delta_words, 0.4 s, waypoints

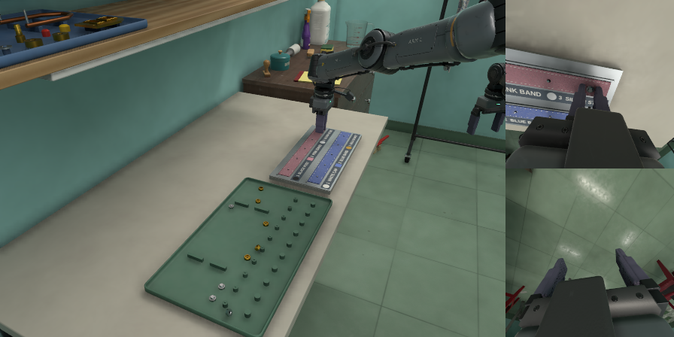R 840 601 1253, 0 100 0, 97 0 23, 94. L 245 593 1254, 0 100 0, 44 0 90, 18. Base. Camera 627, 0 52 85, 100 1 0

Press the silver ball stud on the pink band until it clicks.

R up 1 L left 1 up 7 away 1 tipaway 0 B500500500
